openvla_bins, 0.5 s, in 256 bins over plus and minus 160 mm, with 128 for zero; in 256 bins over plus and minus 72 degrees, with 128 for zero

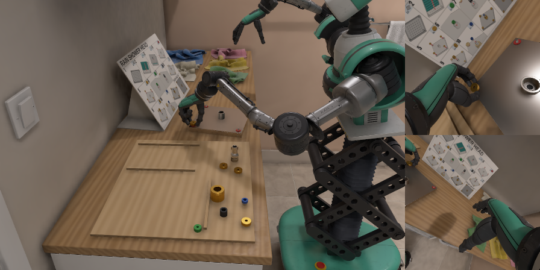R 202 -403 1495, 3 87 49, -99 -2 10, 96, tips 15 -12 123, 21 106 124, 4 106 125, -13 107 122, -28 104 102. L -34 -48 1291, 3 87 49, 82 26 -51, 21, tips 17 -30 124, 24 -68 125, 5 -66 124, -10 -40 62, -21 -39 56. Base. Camera 625, -3 -87 -49

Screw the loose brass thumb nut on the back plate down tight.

128 128 128 128 128 128 255 128 128 128 128 128 128 128 128 128 128 128 128 128 128 128 127 128 128 126 54 86 56 126 131 128 128 129 128 129 128 129 128 128 131 128 128 131 128 128 128
